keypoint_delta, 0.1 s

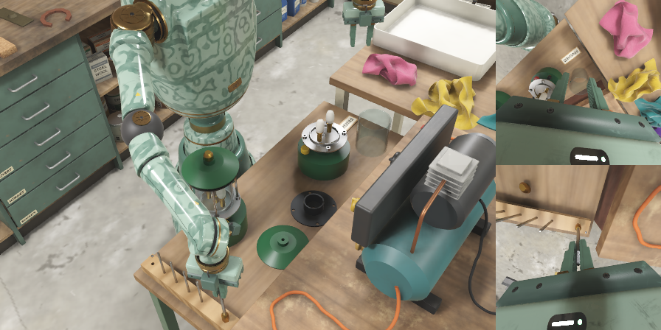R -129 1045 621, 1 100 1, 96 -1 -27, 7. L 277 902 1361, 0 100 0, 100 0 1, 35. Base. Camera 1209, -5 72 69, 100 6 0

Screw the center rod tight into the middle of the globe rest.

R500494500506499499493500502 B500500500
